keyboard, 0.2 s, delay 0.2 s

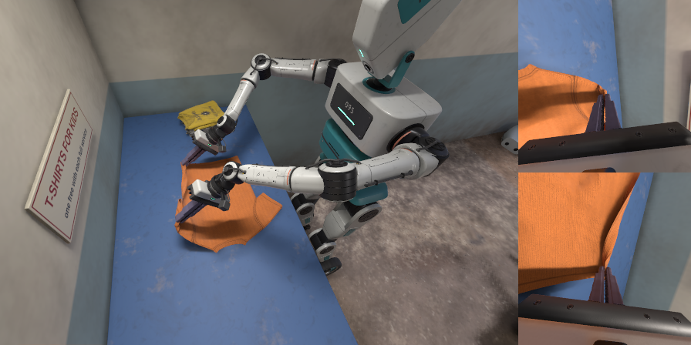R -264 794 720, -69 68 -24, -64 -74 -23, 4. L -208 727 407, -69 68 -24, -64 -73 -23, 4. Base. Camera 858, 6 76 65, 100 -8 0

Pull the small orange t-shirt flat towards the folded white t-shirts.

R> x4 L> z2
